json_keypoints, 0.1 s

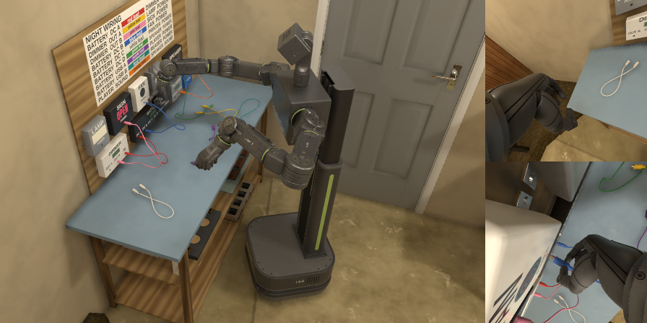R 671 -337 988, 69 56 -46, -29 -38 -88, 0, tips 15 30 90, 16 47 91, 6 38 53, -8 36 47, -18 35 42. L 472 240 1062, 5 -13 -99, -94 -35 0, 12, tips 14 -22 91, 14 -57 91, 5 -36 62, -8 -34 56, -18 -33 50. Base. Camera 601 1479 2120, -16 -75 -64, -98 19 3
{"right": {"points": [588.0, -403.9, 1043.6, 673.8, -333.5, 996.8, 668.0, -341.1, 979.1], "thumb": [15.4, 29.5, 89.6], "index": [15.5, 46.9, 91.2], "middle": [5.6, 37.6, 52.6], "ring": [-8.3, 36.0, 46.6], "little": [-18.4, 35.3, 42.5]}, "left": {"points": [466.0, 255.3, 1181.0, 456.8, 234.3, 1062.2, 486.5, 245.2, 1062.1], "thumb": [14.5, -22.3, 90.8], "index": [14.4, -56.8, 91.4], "middle": [5.4, -36.3, 62.4], "ring": [-8.1, -33.8, 55.8], "little": [-18.1, -32.6, 50.3]}, "base": [0.0, 0.0, 0.000]}

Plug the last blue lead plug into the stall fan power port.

{"right": {"points": [593.6, -405.9, 1043.6, 679.6, -335.8, 996.9, 673.9, -343.3, 979.3], "thumb": [18.7, 51.4, 74.2], "index": [20.5, 27.2, 75.6], "middle": [5.7, 37.6, 52.9], "ring": [-8.4, 35.8, 46.8], "little": [-18.1, 34.9, 43.3]}, "left": {"points": [466.3, 255.3, 1181.1, 456.9, 234.2, 1062.2, 486.6, 245.2, 1062.2], "index": [14.3, -56.9, 91.4], "middle": [4.6, -36.2, 62.1], "ring": [-8.2, -34.5, 55.6], "little": [-18.0, -32.7, 50.3]}, "base": [-0.1, -0.1, 0.000]}
